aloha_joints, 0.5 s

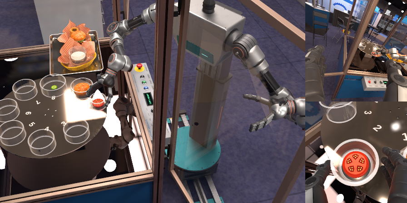R joints 39 49 -64 118 15 -63 151, 642 -238 1034, 73 13 -67, 18 -98 0, 104, tips 0 -61 147, 23 62 148, 0 62 148, -23 62 148. L joints -9 49 55 99 -60 84 -124, 416 527 1335, 71 -69 -14, -64 -72 28, 126, tips 0 76 145, 23 -74 147, 0 -74 147, -23 -74 147. Torso joints 839. Base. Camera 1457 949 2404, -52 -49 -70, -70 71 2
[-0.155, 0.856, 0.963, 1.726, -1.056, 1.468, -2.160, 1.00, 0.000, 0.076, 0.145, 0.023, -0.074, 0.147, 0.000, -0.074, 0.147, -0.023, -0.074, 0.147, 0.678, 0.854, -1.116, 2.068, 0.259, -1.102, 2.628, 0.83, 0.000, -0.061, 0.147, 0.023, 0.062, 0.148, 0.000, 0.062, 0.148, -0.023, 0.062, 0.148, 0.839, 0.000, 0.000, 0.000]

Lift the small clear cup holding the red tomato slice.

[-0.154, 0.855, 0.963, 1.726, -1.056, 1.468, -2.160, 1.00, 0.000, 0.076, 0.145, 0.023, -0.074, 0.147, 0.000, -0.074, 0.147, -0.023, -0.074, 0.147, 0.675, 0.849, -1.116, 2.059, 0.254, -1.095, 2.628, 0.84, 0.000, -0.060, 0.145, 0.023, 0.061, 0.147, 0.000, 0.061, 0.147, -0.023, 0.061, 0.147, 0.839, 0.000, 0.000, 0.000]
